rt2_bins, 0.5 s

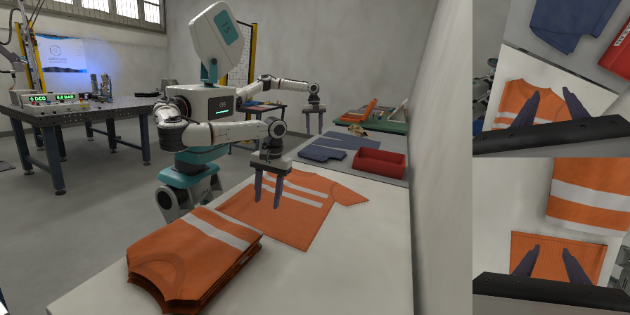R 497 -230 928, 0 0 -100, -100 4 0, 59. L 448 550 1015, 20 -17 -96, 85 53 8, 60. Base. Camera 772 -935 1349, -47 82 -34, 86 51 5

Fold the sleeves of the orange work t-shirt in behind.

0 128 128 128 128 128 128 137 113 118 116 70 122 158 136 128 128 128
